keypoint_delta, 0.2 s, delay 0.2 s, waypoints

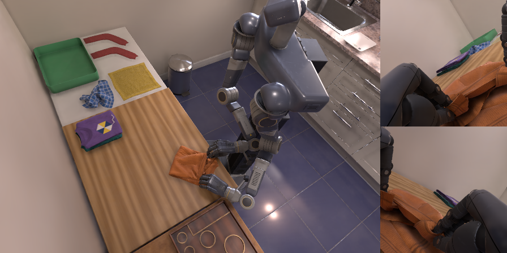R 216 1103 536, -67 74 -13, -74 -67 1, 0, tips 15 39 125, 22 52 126, 4 51 125, -12 47 122, -27 49 110. L 178 1102 412, -54 74 40, 68 67 -31, 0, tips 14 -38 126, 22 -51 126, 4 -49 125, -12 -47 122, -28 -49 109. Base. Camera 1945, 8 84 54, 100 -10 0

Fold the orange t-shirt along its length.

R490475505t501517494i499489496m501495498r500501500l500500500 L490475505503503499497497501t502480493i499512495m500504498r500500500l500499500 B500500500
